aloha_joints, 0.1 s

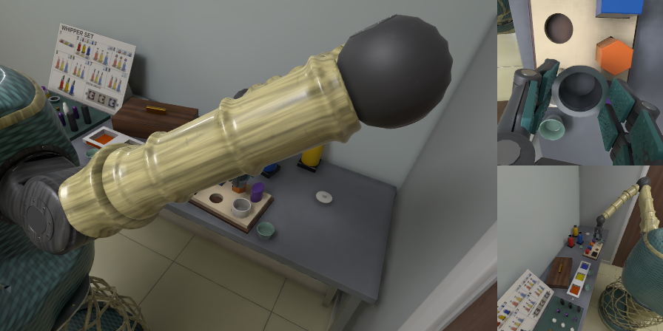R joints 158 50 13 135 -71 -53 -21, 513 -315 142, 3 2 -100, 96 -29 2, 54. Torso joints 636. Base. Camera -137 -627 765, 71 32 -63, 48 -87 10
[2.753, 0.866, 0.230, 2.362, -1.245, -0.932, -0.359, 0.48, 0.636, 0.000, 0.000, 0.000]

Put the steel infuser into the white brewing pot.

[2.816, 0.915, 0.131, 2.404, -1.304, -0.941, -0.367, 0.39, 0.635, 0.000, 0.000, 0.000]
